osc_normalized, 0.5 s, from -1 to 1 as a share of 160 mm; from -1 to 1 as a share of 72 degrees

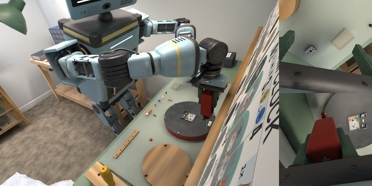R 582 -67 215, 0 -3 -100, -100 4 0, 42. L 357 248 129, 1 -1 -100, -88 -47 0, 110. Base. Camera 722 -583 651, -56 60 -57, 80 58 -18

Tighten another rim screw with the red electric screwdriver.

[0.004, 0.003, 0.008, 0.000, 0.003, 0.076, 0.43, 0.000, 0.000, 0.000, 0.000, 0.000, 0.000, -0.99, 0.000, 0.000, 0.000]
